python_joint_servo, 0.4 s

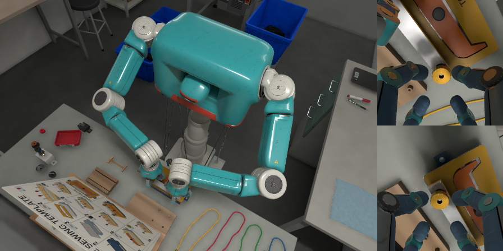R joints 61 12 -59 83 59 -99 -33, 426 -5 952, 0 -1 -100, -27 96 -1, 38, tips 0 -26 123, 26 0 123, 0 26 123, -26 0 123. L joints 56 31 -58 98 64 -97 79, 429 115 951, 0 -1 -100, -99 -17 0, 38, tips 0 26 123, 26 0 123, 0 -26 123, -26 0 123. Torso joints 554. Base. Camera 680 231 1855, -51 -22 -83, -49 87 8
right.servo_j([1.070, 0.214, -1.024, 1.443, 1.029, -1.732, -0.580])
right.gripper.move(0.038)
right.move_thumb(0.000, -0.026, 0.123)
right.move_index(0.026, 0.000, 0.123)
right.move_middle(0.000, 0.026, 0.123)
right.move_ring(-0.026, 0.000, 0.123)
left.servo_j([0.971, 0.545, -1.007, 1.716, 1.109, -1.691, 1.375])
left.gripper.move(0.038)
left.move_thumb(0.000, 0.026, 0.123)
left.move_index(0.026, 0.000, 0.123)
left.move_middle(0.000, -0.026, 0.123)
left.move_ring(-0.026, 0.000, 0.123)
torso.move(0.554)
base.move(0.000, 0.000, 0.000)

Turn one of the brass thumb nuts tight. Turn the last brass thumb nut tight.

right.servo_j([1.155, 0.256, -1.138, 1.439, 1.144, -1.641, -1.439])
right.move_thumb(0.000, -0.025, 0.123)
left.gripper.move(0.039)
left.move_thumb(0.000, 0.025, 0.124)
